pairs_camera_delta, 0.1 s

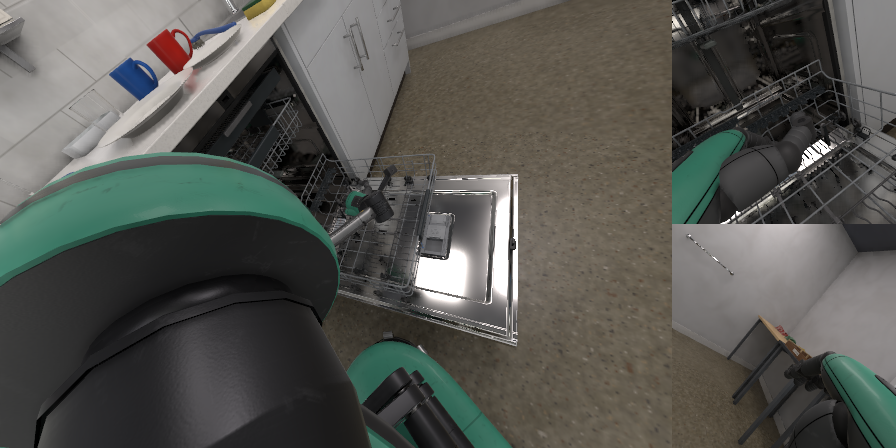R 529 -52 -133, 71 -3 71, 25 -93 -28, 96, tips 15 -12 123, 21 106 124, 4 106 125, -13 107 122, -28 104 102. L 102 -64 770, 40 16 90, 82 37 -43, 9, tips 73 -81 75, 21 -105 125, 4 -106 126, -12 -107 122, -29 -104 102. Base. Head 59 40. Camera 1005, -41 -52 -75

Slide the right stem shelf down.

R: position x=+0 y=+0 z=+0 thumb thumb_x=+0 thumb_y=+0 thumb_z=+0 ring ring_x=+0 ring_y=+0 ring_z=+0 | L: position x=+30 y=+34 z=-39 rotation rx=-2.1 ry=+3.1 rz=+1.0 thumb thumb_x=-1 thumb_y=+0 thumb_z=+0 index index_x=+0 index_y=-1 index_z=+0 middle middle_x=-1 middle_y=+1 middle_z=+0 ring ring_x=+0 ring_y=+1 ring_z=+0 little little_x=+1 little_y=+0 little_z=+0
